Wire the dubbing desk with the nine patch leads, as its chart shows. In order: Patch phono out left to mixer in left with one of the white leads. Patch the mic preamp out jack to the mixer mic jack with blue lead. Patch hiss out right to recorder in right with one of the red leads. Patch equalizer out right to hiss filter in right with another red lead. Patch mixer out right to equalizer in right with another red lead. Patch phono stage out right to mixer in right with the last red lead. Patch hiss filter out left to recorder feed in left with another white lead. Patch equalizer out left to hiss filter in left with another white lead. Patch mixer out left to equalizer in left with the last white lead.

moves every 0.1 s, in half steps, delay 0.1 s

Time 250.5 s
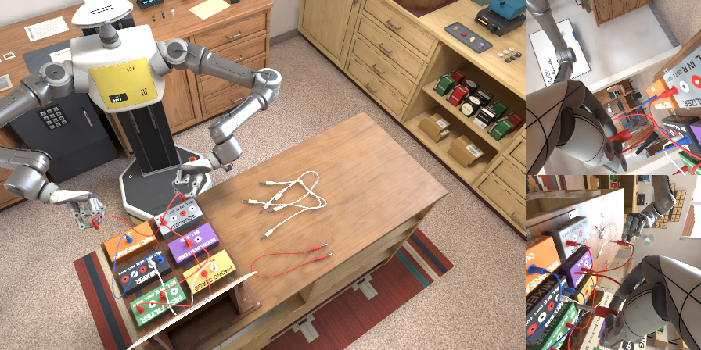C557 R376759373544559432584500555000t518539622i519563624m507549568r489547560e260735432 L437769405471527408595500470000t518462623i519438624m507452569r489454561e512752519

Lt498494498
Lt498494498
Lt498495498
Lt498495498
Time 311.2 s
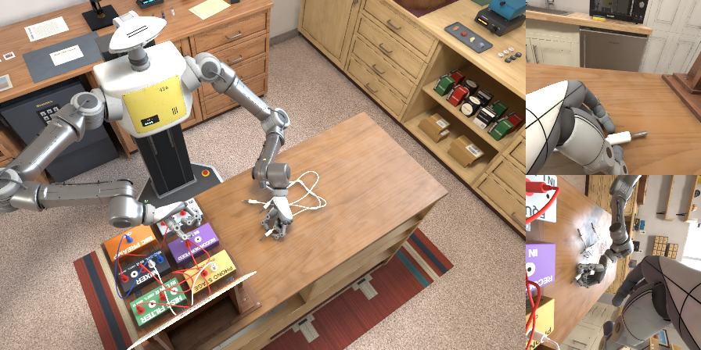C557 R452770373570556455554500584012t516531622i518571624m507546580r489543572e320729382 L513821395451574454432500573008t517467622i518433624m507453580r489457571e522807521

Lt501496500i501505500
Li500505500
Lt500496501i500505500
Lt500500501i500501499
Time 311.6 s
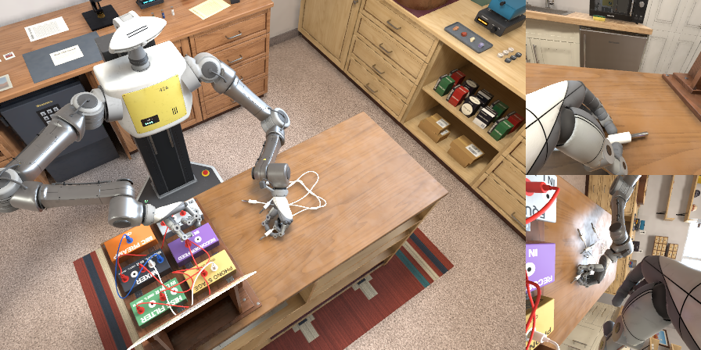C557 R452770373570556455554500584012t516531622i518571624m507546580r489543572e320729382 L513821395451574454432500573003t517464622i519437624m507453580r489457571e522807521

Lt501493498i502508496m500500498r500500499
Lt501486495i503515492m500500496r500500497
Lt502482493i503518490r500500497
L501492498t502482494m500500497r500500497
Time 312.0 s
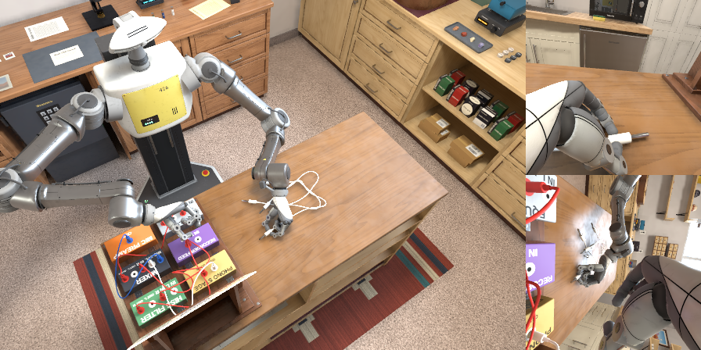C557 R452770373570556455554500584012t516531622i518571624m507546580r489543572e320729382 L513821395451574454432500573001t517463622i520440623m507453577r489457569e522807521

L501464496t501483494i502516491m500500497r500500497
L502430493t501485495i500514493m500500497r500500497
R501502496 L502408493t501491497i500509496m500500497r500499497
L500394492t501493498i502507497m500500497r500499497
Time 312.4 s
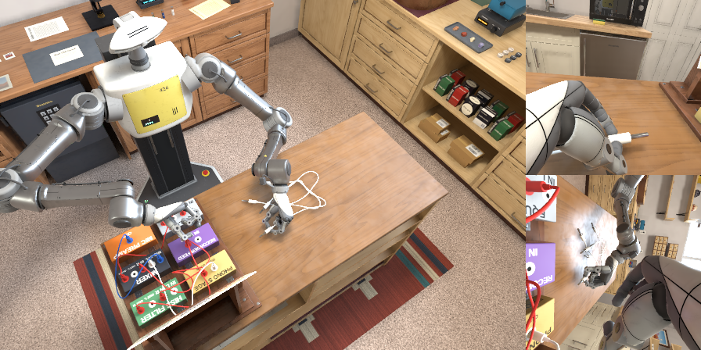C557 R452770373570556455554500584012t516531622i518571624m507546580r489543572e320729382 L513808394451574454432500573001t517463622i519439624m507453573r489456565e526803518

L499392490t501492498i502509496m500500497r500499497e537442476
L501392487t501490497i501510495m500500497r500499497
L501392487502498499500t501488495i501512493m500499497
L501392487t501486495i502514493r500499498
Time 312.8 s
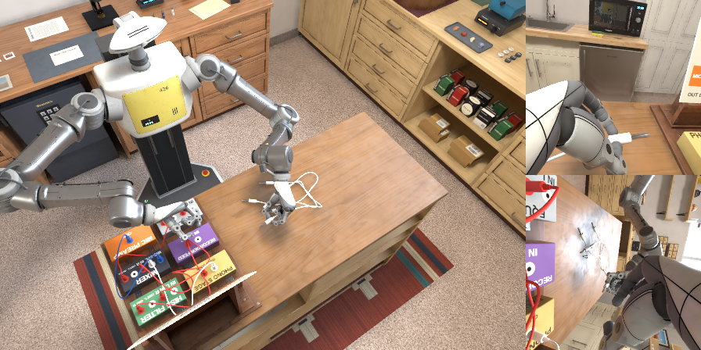C557 R452770373570556455554500584012t516531622i518571624m507546580r489543572e320729382 L513785392452574454431500572001t517463622i519439624m507452569r489455561e532791511

L499392488t501491497i502509495m500499498r500498499
R501502498 L501392487t501492498i502507496
R504500499 L500392485
R504498501500502500500 L500394484502500499500i501508496
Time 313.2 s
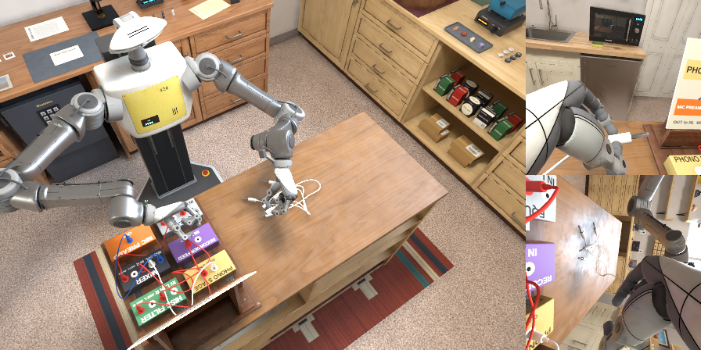C557 R452770373570556455554500584012t516531622i518571624m507546580r489543572e321729382 L513762390452575454431500572002t517463622i520439624m507451567r489453560e536778502

R507498502 L500392484t501492497
R507498504500502500500 L500392484499498498500
R510498506e497486503 L502392483499498498500
R511498510500502500500 L501394481
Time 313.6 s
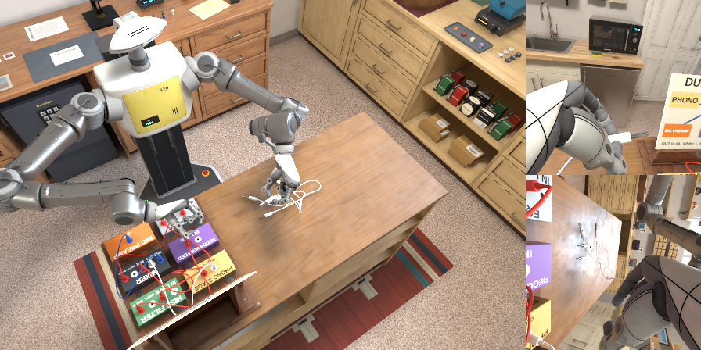C557 R453769375569556454556500583012t516531622i518571624m507546580r489543572e322728382 L513740387453576454430500572002t517463622i519439624m507451567r489453560e537762492

R514498513 L499392482502498499500
R515500517501502502500 L499394482
R517498518500504500500 L499394480
R521500524500504500500 L498394478499498498500t501491497i502509496m500500501
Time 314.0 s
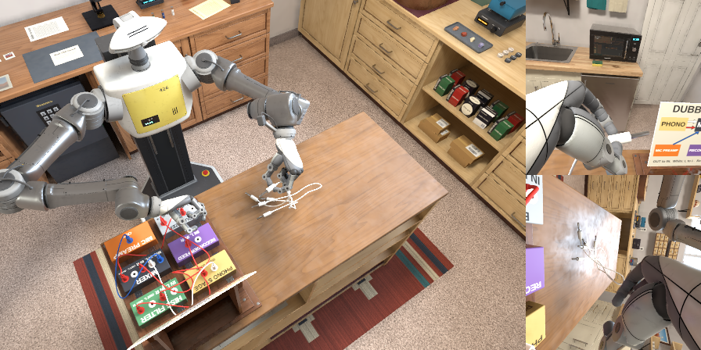C557 R456768379568556452557500582012t516531622i518571624m507546580r489543572e324730381 L512717384454576455430499571002t517463622i519439624m507451567r489453560e534745483

R523502527500504500500 L498394478t501490497i502510495
R527502532500504500500 L500392477501498498500t501488496i502512494e474398472
R530502538500504500500 L500394475501498498500t501486495i502514493e469396475
R534504545499504498500 L499396473t502485494i503515492
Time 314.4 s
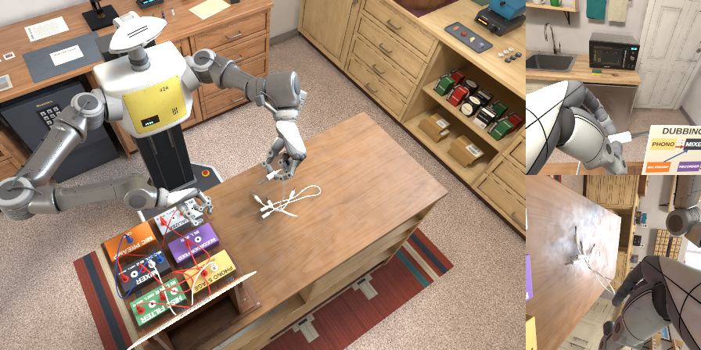C557 R461768386566557450560501580012t516531622i518571624m507546580r489543572e329738379 L512695380455577455429499570002t517463622i519439624m507451568r489453560e528725476

R540508550499506498500 L498396469499496498500t502483494i504516491
R548514560500508500500 L499404463501496498500t502483494
R556520572500510500500 L497420455501496498500t502483494
R553524569500508500500 L497472455501496496500t502483494
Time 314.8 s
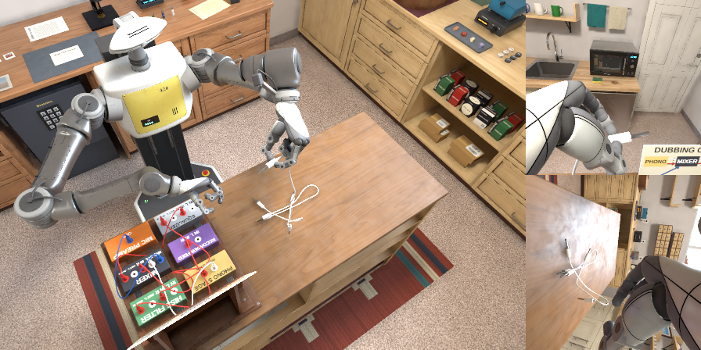C557 R470770398563556447564501577012t516531622i518571624m507546580r489543572e343750377 L510675373456578456428499569001t518463622i519439624m507451568r489453560e515705468

R540526552500506500500 L501540463501496496500t502483494
R526522528500504500500 L503582472t502483494
R514516513 L506578482500498500500t502483494
R505508505 L502550491t502483493
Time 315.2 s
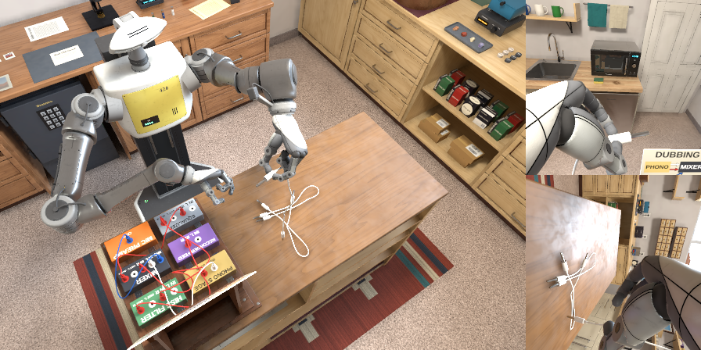C557 R476773406561556445567501574012t516531622i518571624m507546580r489543572e353758377 L510685368459579455427500568001t518463622i519439624m507451568r489453560e516712466

Lt501488496i502512494m500500499
L499506498t501493498i502507497
Lt501493498
R503504495
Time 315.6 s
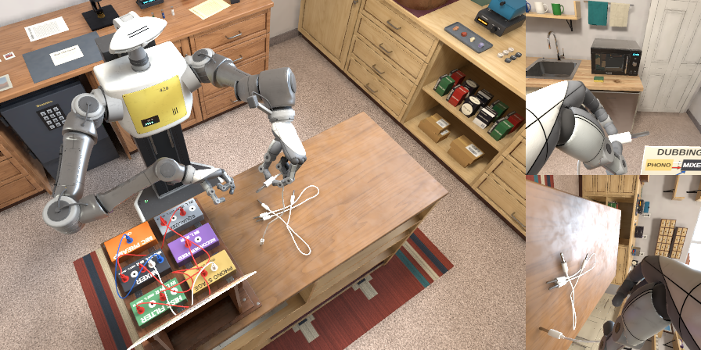C557 R476773407562556445567501575012t516531622i518571624m507546580r489543572e353758378 L510687368459579455426500568002t517463622i520439624m507451567r489453560e518715467

Li501508496
hold
R504504499 L502502493
hold
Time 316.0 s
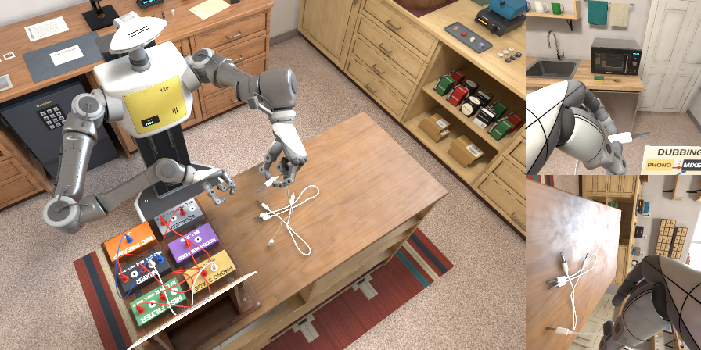C557 R476774406562556445567501575012t516531622i518571624m507546580r489543572e353758377 L510688368459579455427500568002t517463622i520439624m507451567r489453560e517715466

hold
hold
hold
hold
